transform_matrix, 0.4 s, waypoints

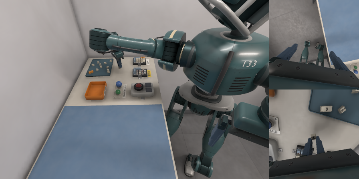R -38 -594 65, -8 8 -99, -52 -85 -2, 14. L 411 68 276, 0 0 -100, 0 -100 0, 110. Base. Camera 633 -68 586, -63 -39 -67, -50 87 -3
right matrix: 0.848 -0.524 -0.083 -0.038 -0.519 -0.851 0.079 -0.594 -0.112 -0.024 -0.993 0.065; gripper: 0.014
left matrix: 1.000 0.000 0.000 0.411 0.000 -1.000 0.000 0.068 0.000 0.000 -1.000 0.276; gripper: 0.110
base: 0.000 0.000 0.000

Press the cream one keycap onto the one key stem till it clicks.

right matrix: 0.636 -0.770 -0.052 -0.067 -0.762 -0.637 0.118 -0.483 -0.123 -0.036 -0.992 0.064; gripper: 0.012
left matrix: 1.000 0.000 0.001 0.411 0.000 -1.000 0.000 0.068 0.001 0.000 -1.000 0.276
